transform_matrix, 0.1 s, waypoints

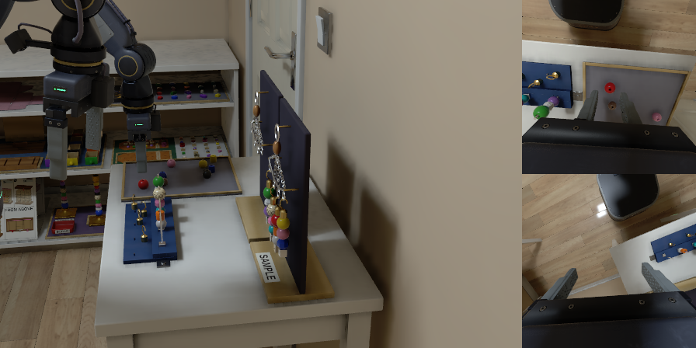R 377 -311 268, -11 2 -99, 30 95 -2, 110. L 451 176 61, -1 0 -100, 0 100 0, 36. Base. Camera 486 -1196 594, 15 91 -38, 99 -16 0
right matrix: -0.946 0.303 -0.114 0.377 0.303 0.953 0.016 -0.311 0.114 -0.019 -0.993 0.268; gripper: 0.110
left matrix: -1.000 -0.002 -0.006 0.451 -0.002 1.000 -0.004 0.176 0.006 -0.004 -1.000 0.061; gripper: 0.036
base: 0.000 0.000 0.000

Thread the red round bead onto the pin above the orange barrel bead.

left matrix: -1.000 -0.006 0.003 0.451 -0.006 1.000 -0.003 0.179 -0.003 -0.003 -1.000 0.046
base: -0.001 0.000 0.000
